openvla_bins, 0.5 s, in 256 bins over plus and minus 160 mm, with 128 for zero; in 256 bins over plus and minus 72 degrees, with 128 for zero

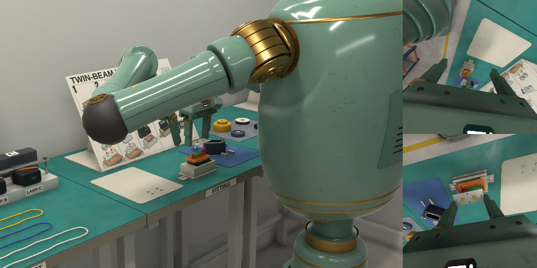R -13 13 1605, -5 93 36, -67 23 -70, 61. L -106 6 1408, 19 80 57, -84 -17 51, 99. Base. Camera 605, 0 -95 -31

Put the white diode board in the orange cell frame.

124 136 125 128 129 127 133 128 128 128 128 128 128 231 128 128 128
